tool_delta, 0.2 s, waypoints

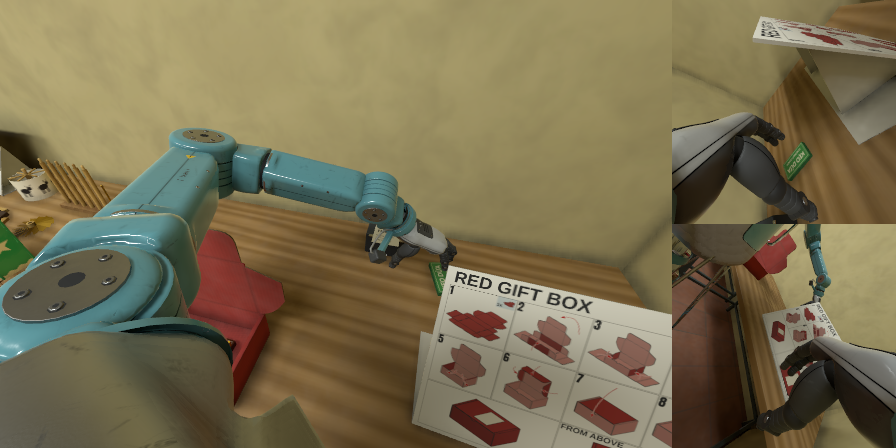R 387 471 -151, 17 93 32, -40 -23 89, 70, tips 15 4 124, 21 89 126, 4 89 125. L 182 439 424, 4 97 25, -100 3 4, 96, tips 15 9 124, 21 -103 125, 4 -103 125. Base. Head 51 38. Camera 597, 0 61 79, 100 0 0

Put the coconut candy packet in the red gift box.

R500500500500500500501t500500500m500500500 L476461534501499500500t500499501i500500500m500500500 B500500500 E499500
